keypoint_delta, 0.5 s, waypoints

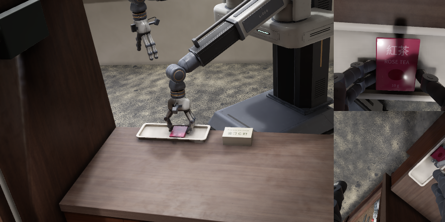R -174 597 1682, 0 100 0, 47 0 -88, 126, tips 0 -75 146, 12 74 147, -12 74 147. L -58 873 1462, -3 100 -8, -96 0 29, 58, tips 0 48 146, 12 -27 147, -12 -27 147. Camera 1331, -7 47 88, 99 14 0

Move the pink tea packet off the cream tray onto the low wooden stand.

R500500500500500499500500499 L502466500512499493485499501t500494500i500506499m500506499
